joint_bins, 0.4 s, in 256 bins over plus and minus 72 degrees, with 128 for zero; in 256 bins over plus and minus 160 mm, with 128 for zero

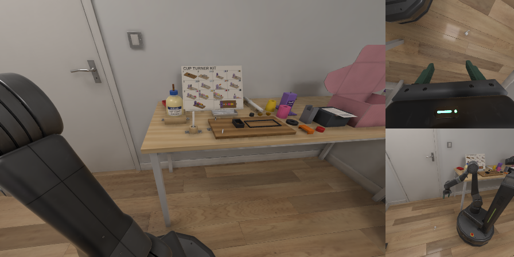R joints -35 25 100 7 47 36, 437 207 580, 6 15 -99, 9 98 15, 79. Torso joints 64. Head -34 31. Camera -95 -50 1129, 71 -49 -51, -57 -82 0

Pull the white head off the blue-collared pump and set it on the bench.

118 150 122 138 101 120 184 128 128 128
